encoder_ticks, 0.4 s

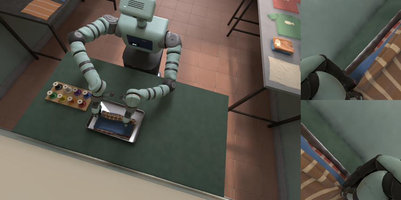R joints 123 43 -106 75 -115 62 -130, 708 -88 883, -1 0 -100, 100 -3 -1, 0, tips 13 39 103, 17 49 104, 4 43 105. L joints 82 28 -32 75 66 -107 74, 704 87 863, 0 0 -100, -100 3 0, 1, tips 13 -32 104, 18 -43 106, 4 -48 102. Torso joints 121. Base. Camera 932 229 1754, -42 -4 -91, -26 96 8
3450,2540,837,2897,744,2756,575,0,13,39,103,17,49,104,4,43,105,2982,2366,1682,2906,2797,831,2892,1,13,-32,104,18,-43,106,4,-48,102,121,0,0,2048

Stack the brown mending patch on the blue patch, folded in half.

3405,2493,845,2799,758,2723,538,0,16,58,93,17,37,99,4,35,101,2992,2353,1672,2839,2759,902,2840,0,15,-55,93,16,-25,97,4,-47,102,121,0,0,2048
